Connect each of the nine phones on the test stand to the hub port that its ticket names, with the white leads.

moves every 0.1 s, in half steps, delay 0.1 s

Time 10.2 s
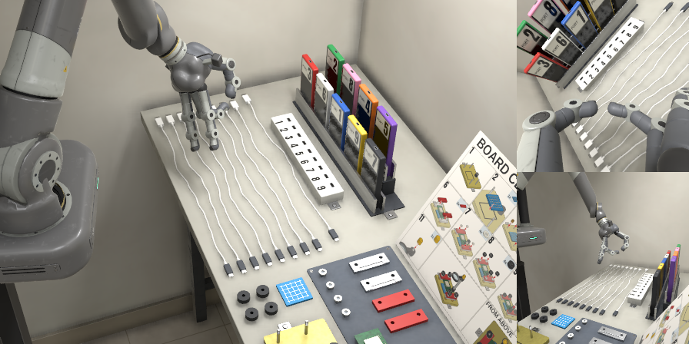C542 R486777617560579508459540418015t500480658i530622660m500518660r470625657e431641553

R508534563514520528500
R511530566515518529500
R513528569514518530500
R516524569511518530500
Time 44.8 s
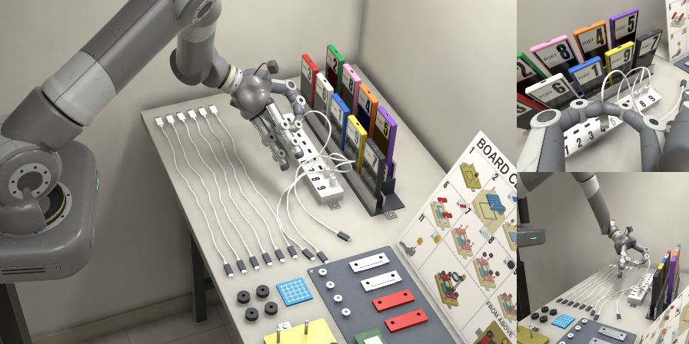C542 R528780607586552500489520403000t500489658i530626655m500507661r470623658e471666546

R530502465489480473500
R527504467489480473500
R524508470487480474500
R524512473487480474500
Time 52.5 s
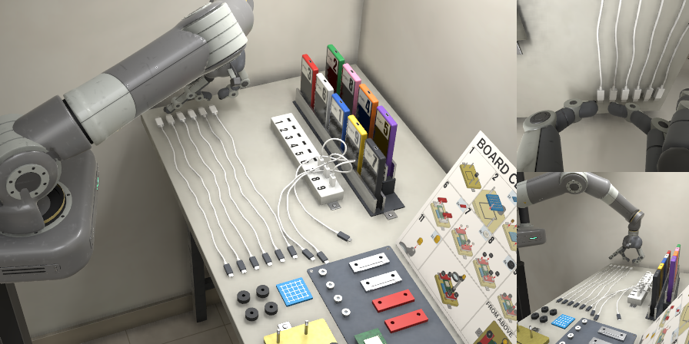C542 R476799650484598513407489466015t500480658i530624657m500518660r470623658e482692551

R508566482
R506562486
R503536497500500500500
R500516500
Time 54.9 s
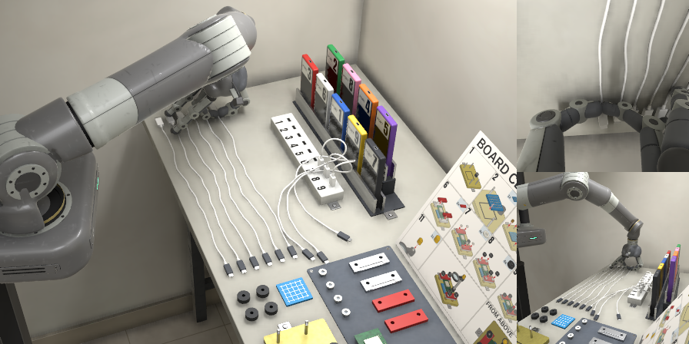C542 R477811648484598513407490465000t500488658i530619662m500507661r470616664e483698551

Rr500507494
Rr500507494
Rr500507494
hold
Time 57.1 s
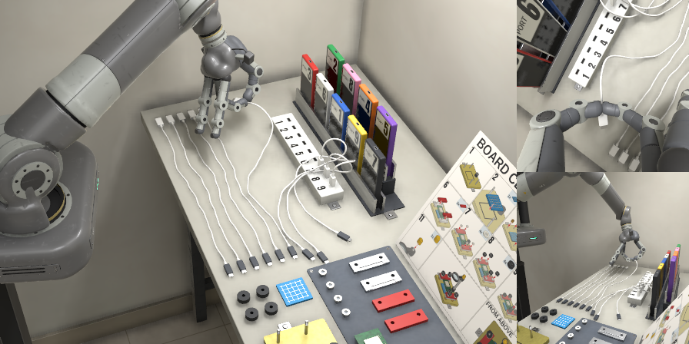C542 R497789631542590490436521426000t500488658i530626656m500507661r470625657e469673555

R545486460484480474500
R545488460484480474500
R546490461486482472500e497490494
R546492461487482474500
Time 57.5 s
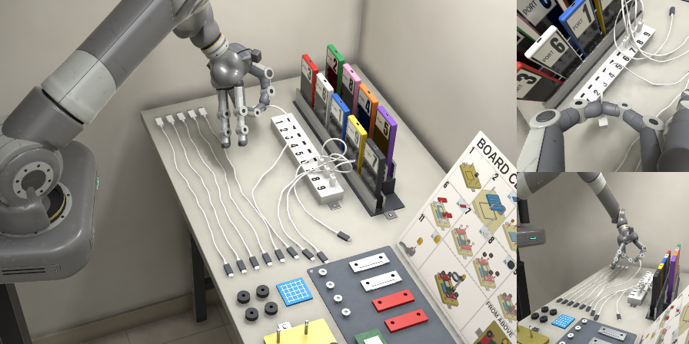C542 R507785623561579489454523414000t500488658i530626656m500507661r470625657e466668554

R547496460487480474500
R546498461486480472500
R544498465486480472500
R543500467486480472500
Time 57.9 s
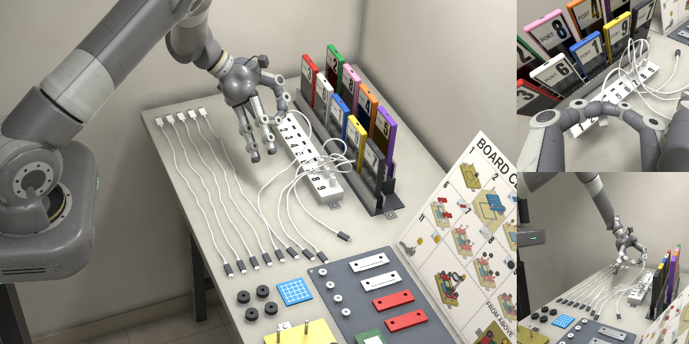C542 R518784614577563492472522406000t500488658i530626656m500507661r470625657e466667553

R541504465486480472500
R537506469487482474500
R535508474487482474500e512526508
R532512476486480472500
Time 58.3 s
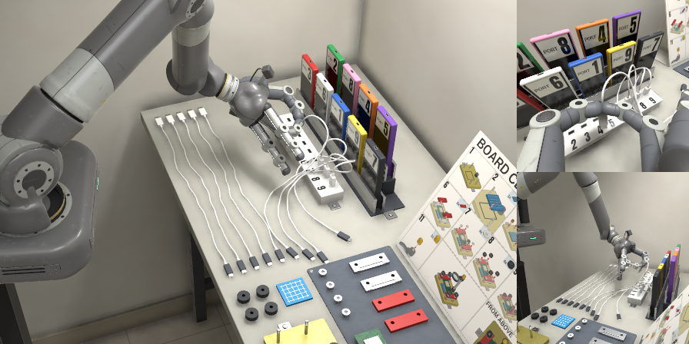C542 R528784607589546499491515402000t500488658i530626656m500507661r470625657e467669555

R530514476486480472500
R525514483487480474500
R521516487487480474500
R516518491491486478500
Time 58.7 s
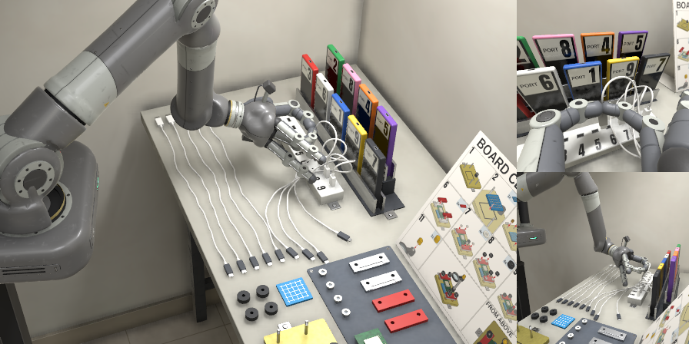C542 R535786603596527509509505400000t500488658i530626656m500507661r470625657e470677557

R510518496495490486500
R506510500
R501502499
hold
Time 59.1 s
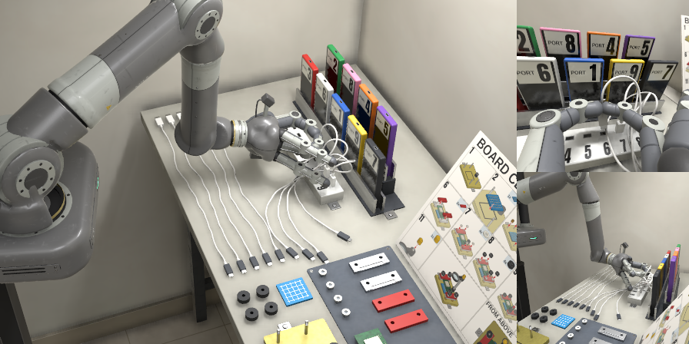C542 R537790602597517517517498401000t500488658i530626656m500507661r470625657e471684560

hold
R498504507499498501500
R495510512
R494516511500498500500
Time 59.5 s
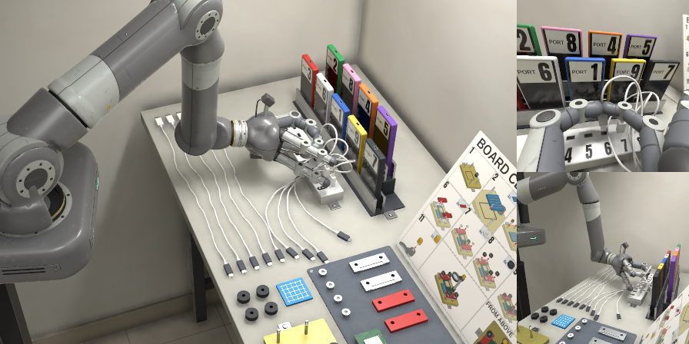C542 R537790603597518517518498402000t500488658i530626656m500507661r470625657e471684560

R498516504
R503510494
R503504489
R504502486
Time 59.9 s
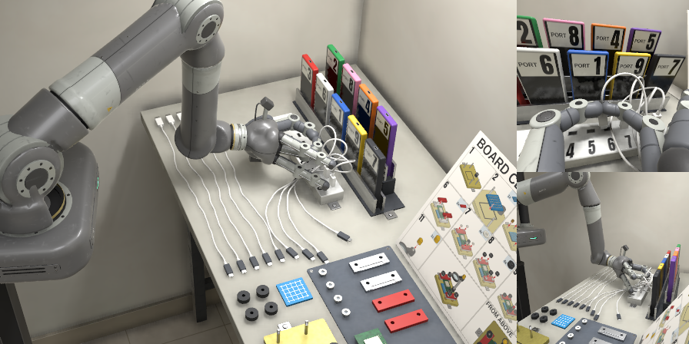C542 R537793603597517518518498402000t500488658i530626656m500507661r470625657e471687562

R505500488
hold
R500498500
hold
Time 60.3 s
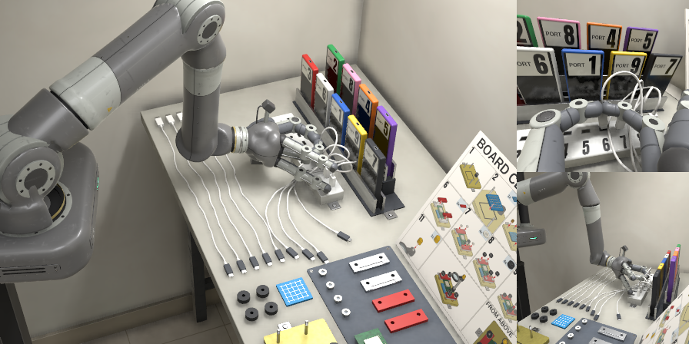C542 R537793602597517518518498402000t500488658i530626656m500507661r470625657e472686561

hold
hold
R499498499500498500500
R497498497
R500502497500498500500
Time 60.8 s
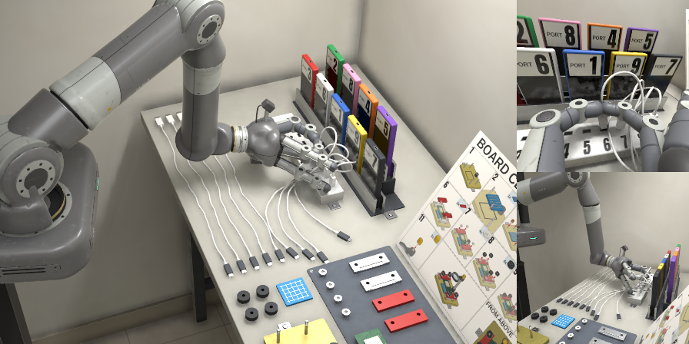C542 R537793602597517518519498402000t500488658i530626656m500507661r470625657e472686561

R501506499
R503506500
R500506500
R499508499
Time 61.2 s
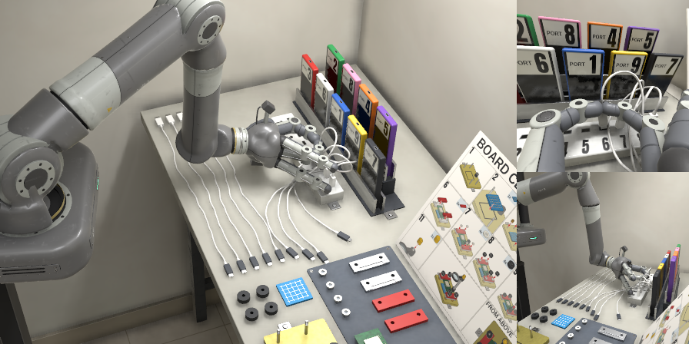C542 R537793602597517519520498402000t500488658i530626656m500507661r470625657e472687561

R497510497
R493514493
R489518488
R487524485
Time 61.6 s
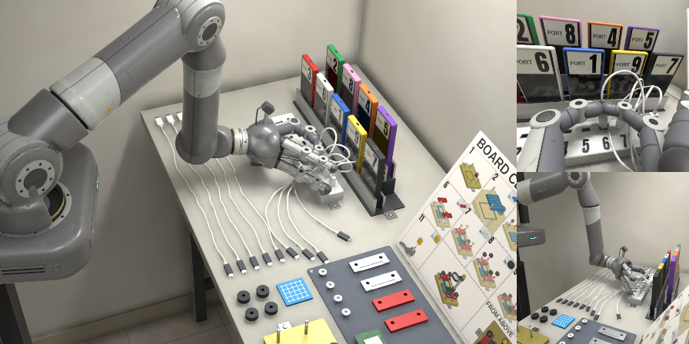C542 R537794602597517519520498402000t500488658i530626656m500507661r470625657e472687561

R487528482r500501499
R487530482
R487532485
R492526491
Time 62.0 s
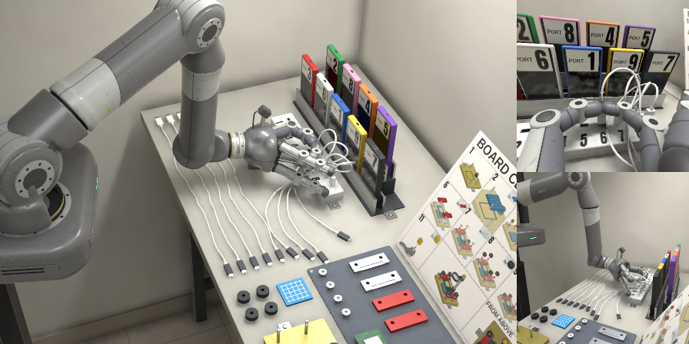C542 R535795600597516519520499402000t500487658i530626656m500507661r470625656e472689562

hold
hold
R497510497t500494499i500499501m500510499r500499500
R500498500t500491499m500514499
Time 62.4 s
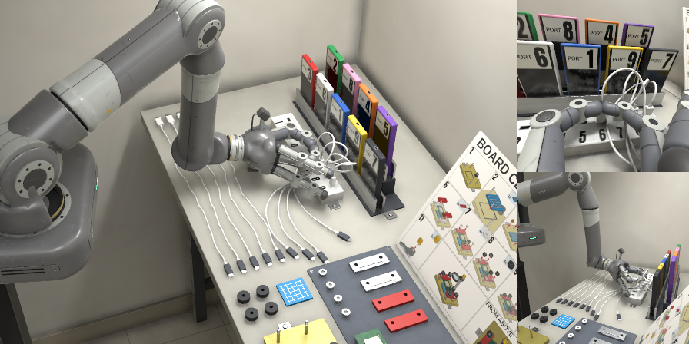C542 R535796600597516520520499402000t500487658i530626656m500507661r470625657e472689562

R501496501t500490499m500516498r500501499
R499494501t500492500m500510500r500503497
R497496500t500498501m500501501r500503497
R496500498r500504496
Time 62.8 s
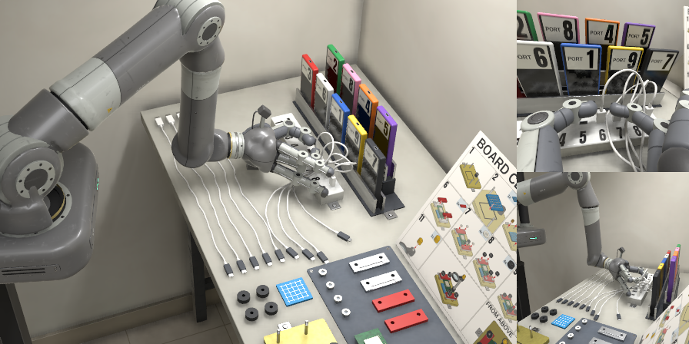C542 R535795600597517519520498402019t500478657i530625657m500521659r470622660e472688561

Rt500502501m500497501r500503497
Rt500502500r500503497
Rr500503497
hold
R496498498r500503497
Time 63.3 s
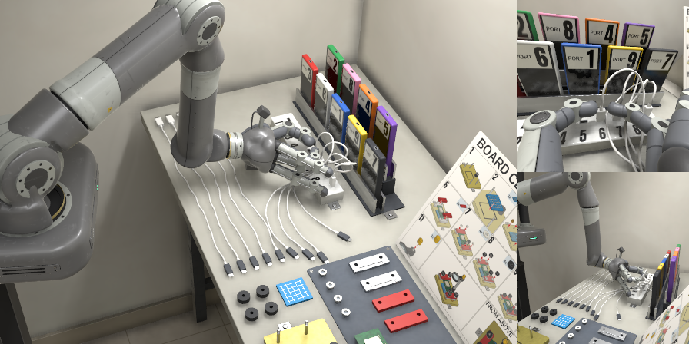C542 R535795600597517519520498402015t500480658i530625657m500518660r470619662e472687561

R478492496501502501500
R459488496501504504500r500503497
R453488502505508514500r500507494e490466492
R460488506509516525500
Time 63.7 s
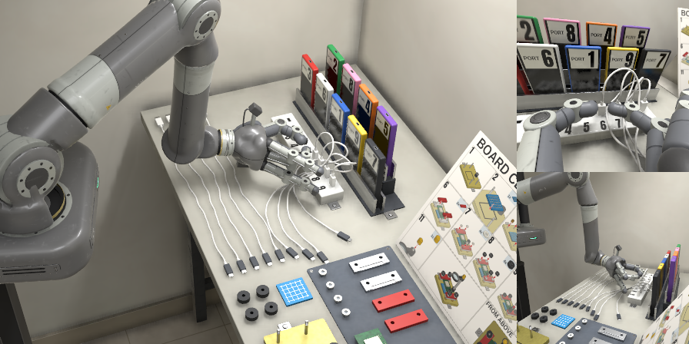C542 R528794599596520517518500402014t500480658i530625657m500518660r470617663e470685562

R467488511508520530500
R467488517510520532500
R465486521510518532500r500501499
R465486524510518532500
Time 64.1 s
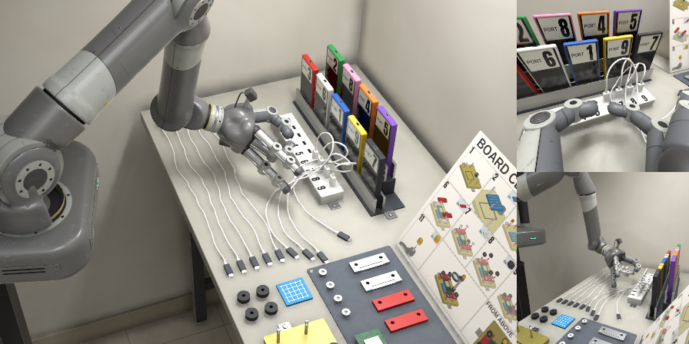C542 R520791602591540506502510400014t500480658i530625657m500518660r470625657e468675558

R465488526508520530500
R464488529508522530500
R464488532508520530500e502482482
R463488533508520530500
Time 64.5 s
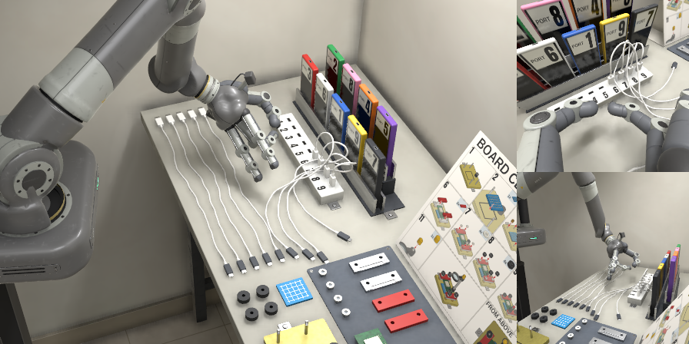C542 R512789608580560496484515402014t500480658i530625657m500518660r470625657e466667554

R464490535510522529500
R463492539510522529500
R461494540510522529500
R460496539510522529500
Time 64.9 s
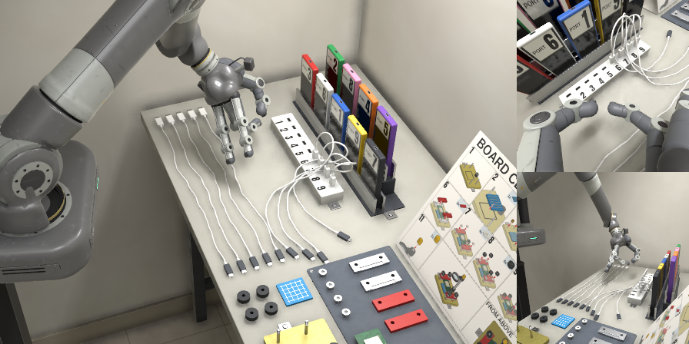C542 R503787616563577489465516408014t500480658i530625657m500518660r470625657e466666552

R461496540510522529500
R460498542510522529500e514520504
R460500542511524527500e514524506
R460504542511524525500e511526509
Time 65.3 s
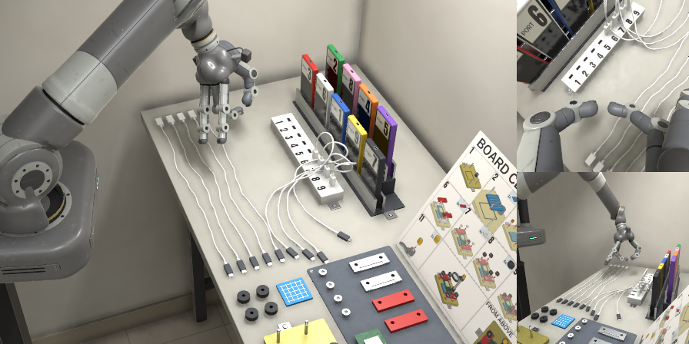C542 R493787625543589486446513417014t500480658i530625657m500518660r470625657e468668553

R457506542511524525500
R457508542513524526500
R458510540513524526500
R461512538513524523500
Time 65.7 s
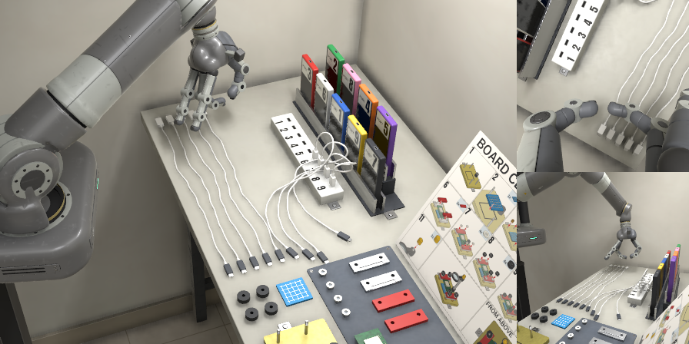C542 R483789635522597488429508430014t500480658i530625657m500518660r470625657e470674555

R463514536514524522500
R464516532516526523500
R469518528516526523500
R473518524516524523500
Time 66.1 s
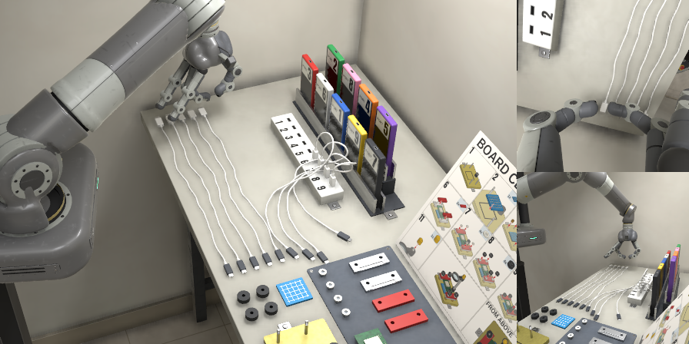C542 R474792643503600496416500446014t500480658i530625657m500518660r470625657e472679556

R479520519517524522500
R485520513519524521500
R490520509515518516500
R496518504509510510500
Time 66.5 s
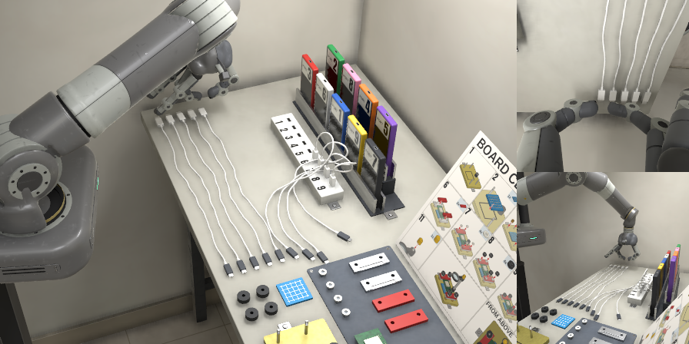C542 R470796647488599509408492462014t500480658i530625657m500518660r470625657e477684553

R499510501505504506500
R499504499
R499500499
hold
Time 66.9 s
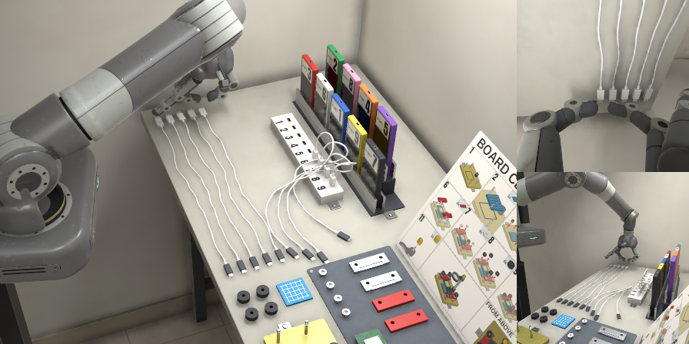C542 R469798648484598513407490465014t500480658i530625657m500518660r470625657e480686551

R501506499
R506536489
R511566482500498500500
R508560488
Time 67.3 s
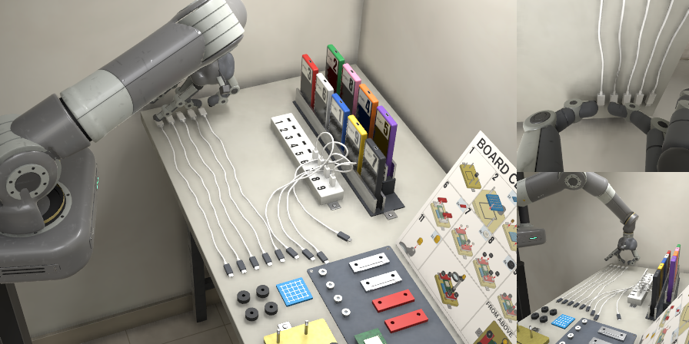C542 R470804646484598513407490465014t500480658i530625657m500518660r470625657e480688551

R504538496
R500514500500500500500
R499504499
hold
